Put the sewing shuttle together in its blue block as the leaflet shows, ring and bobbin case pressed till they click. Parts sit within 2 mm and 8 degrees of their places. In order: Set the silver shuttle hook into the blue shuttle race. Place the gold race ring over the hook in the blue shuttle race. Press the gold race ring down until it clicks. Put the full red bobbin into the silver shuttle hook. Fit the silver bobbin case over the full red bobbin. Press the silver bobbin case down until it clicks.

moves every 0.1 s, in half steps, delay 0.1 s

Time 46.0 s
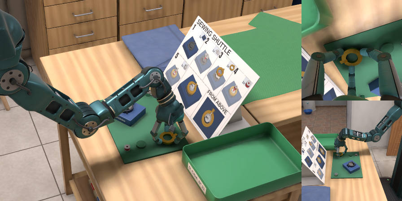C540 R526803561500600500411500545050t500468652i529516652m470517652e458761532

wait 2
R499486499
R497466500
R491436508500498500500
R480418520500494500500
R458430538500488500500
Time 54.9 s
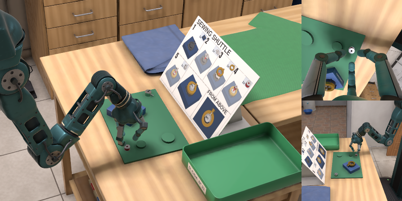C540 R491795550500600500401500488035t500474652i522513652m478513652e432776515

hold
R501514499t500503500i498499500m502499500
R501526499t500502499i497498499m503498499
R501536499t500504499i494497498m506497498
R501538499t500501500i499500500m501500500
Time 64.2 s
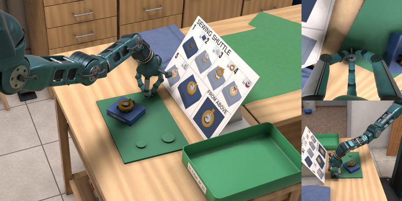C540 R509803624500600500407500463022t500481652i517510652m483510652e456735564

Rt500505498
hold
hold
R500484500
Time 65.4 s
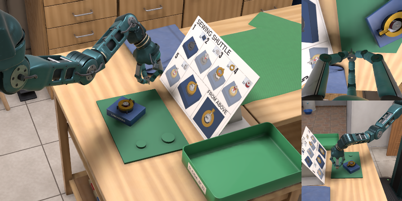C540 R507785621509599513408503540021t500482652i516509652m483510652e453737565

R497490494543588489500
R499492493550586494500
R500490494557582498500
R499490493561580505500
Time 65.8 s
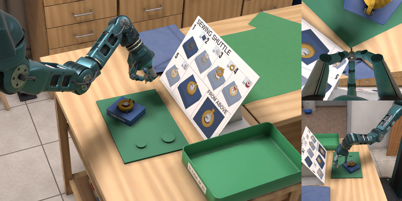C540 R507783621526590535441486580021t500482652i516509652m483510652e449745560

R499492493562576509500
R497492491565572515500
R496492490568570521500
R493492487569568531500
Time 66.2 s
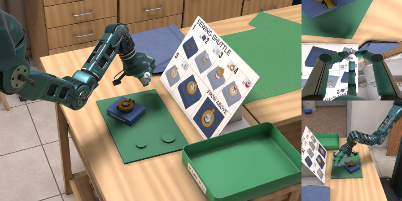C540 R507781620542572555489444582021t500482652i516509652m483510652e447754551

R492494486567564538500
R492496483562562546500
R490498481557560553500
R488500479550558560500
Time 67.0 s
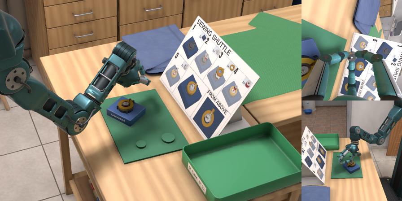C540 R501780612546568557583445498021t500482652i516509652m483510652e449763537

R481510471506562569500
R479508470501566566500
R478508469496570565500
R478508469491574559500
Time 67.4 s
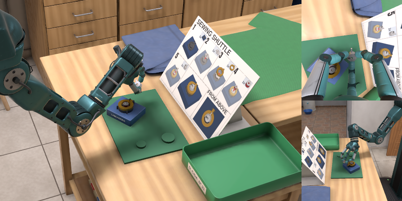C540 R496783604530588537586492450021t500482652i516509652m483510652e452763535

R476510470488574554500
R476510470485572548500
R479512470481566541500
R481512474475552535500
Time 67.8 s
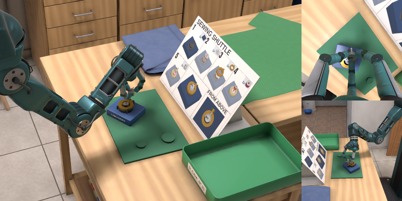C540 R492785598514597518556507417021t500482652i516509652m483510652e451763535

R483512480474536528500
R490512487479520518500
R494510491486510511500
R496504496491504506500
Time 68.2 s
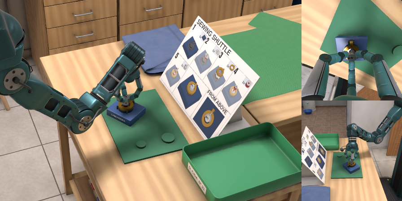C540 R489787595501600501539501408021t500482652i516509652m483510652e453761537

hold
R500498500500500500500
hold
hold
R500506500
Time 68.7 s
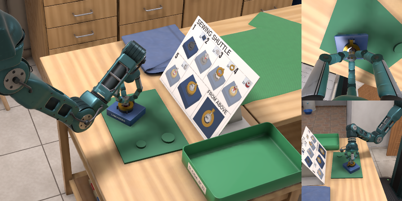C540 R488787594500600500539500408021t500482652i516509652m483510652e453760538

R500512500500498500500
R500516500
R501514501i494496497m505497498
R500514500
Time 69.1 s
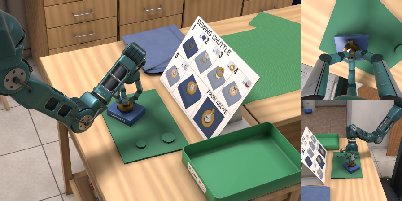C540 R488790594500600500539500408021t500482652i516509652m483510652e453761537

R500514500
hold
R500504500
hold
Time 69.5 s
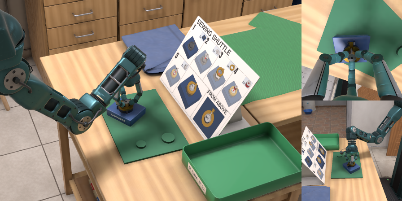C540 R489792595500600500540500408021t500482652i516509652m483510652e452761537

hold
Rt500503498i495497497m504498498
R500502500t500501499i498499499m501499499
Rt500499500i501500500m499500500
Rt500499500i501501500m499501500
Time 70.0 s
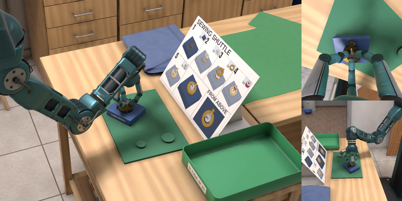C540 R489792595500600500539500408022t500481652i517510652m483510652e452761537

Rt500498500i502501500m498501500
Rt500498500i502501500m498501500
R501498499i502501500
R501492499
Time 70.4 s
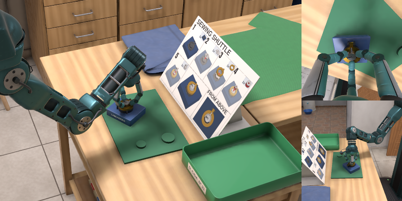C540 R489792594500600500540500408026t500479652i519511652m481511652e452761537

R500486500t500499500
R500482500t500502500i498499500m502499500
Rt500504500i496498500m504498500
hold
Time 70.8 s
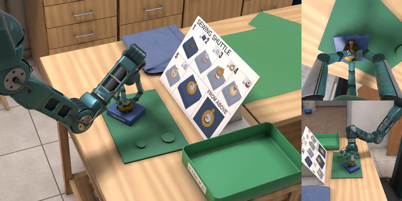C540 R489789594500600500539500408024t500480652i518510652m482510652e453761537

Rt500504500i496498500m504498500
Rt500504500i496498500m504498500
Rt500504500i496498500m504498500
Rt500504500i496498500m504498500
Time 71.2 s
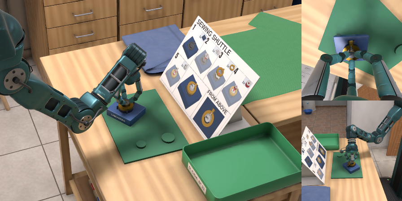C540 R489789594500600500539500408013t500486652i513508652m487508652e453761537

Rt500504500i496498500m504498500
Rt500504500i496498500m504498500
R500506500t500503499i495497498m505497498
R500512500t500512494i484491490m516491490
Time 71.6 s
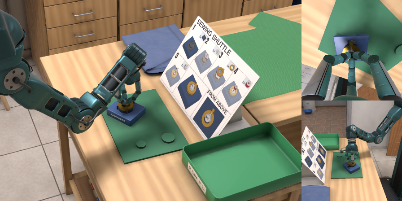C540 R489790594500600500539500408005t500490652i509505652m491505652e453761537

R499518499t500502499i496498498m504498498
R499522499t500508496i489494493m511494493
R500526497
R500530497t500514492i482490487m518490487
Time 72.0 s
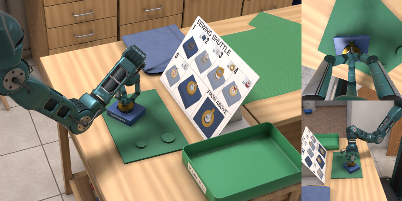C540 R489791595501600501540501408000t500493650i506504650m494504650e452761537

R500530497t500515492i480489486m519489486
Rt500515491i479488485m520488485
Rt500516491i478487484m521488484
hold
Rt500517490i478487483m522487483
R500522494
R500516494t500516490
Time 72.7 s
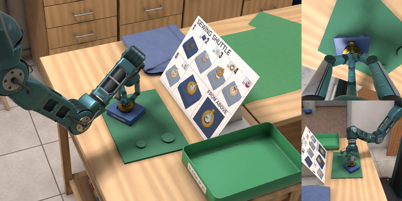C540 R488791595501600502540501408000t500494649i506503650m494503649e452761537

R501506496
R500492494
R500474494
R499456499t500516491i479488484m521488484
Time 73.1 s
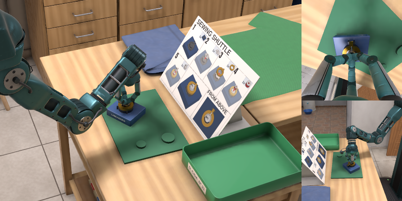C540 R489789594500600500540500408000t500493650i506503650m494503649e453761537

R500446500t500506495i488493491m512493491
R499442501t500488501i508504500m492504500
R500446500t500476503i521512503m479512503
R501452501t500475503i523513503m478513503
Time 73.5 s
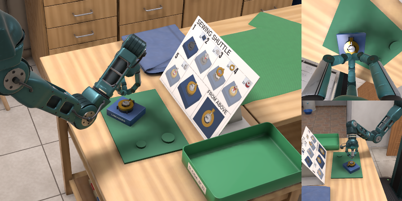C540 R488778594500600500539500408011t500484650i511506650m489506649e456757540

R501468501t500483502
R500480500
hold
hold
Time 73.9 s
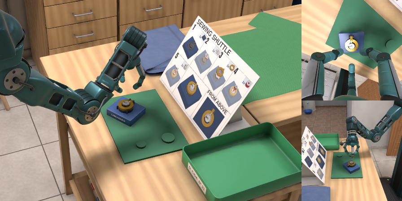C540 R489773594500600500539500408049t500467652i529517652m472516652e458755542

hold
hold
hold
hold
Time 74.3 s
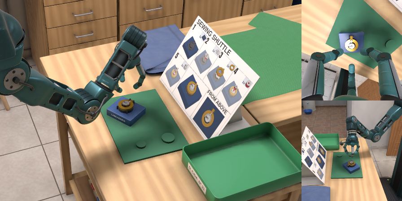C540 R489773594500600500539500408050t500467652i529517652m472516652e458755542

hold
hold
hold
hold
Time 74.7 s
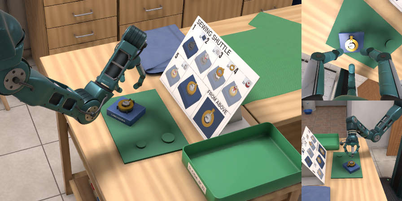C540 R489773594500600500539500408050t500467652i529517652m472516652e458755542

done
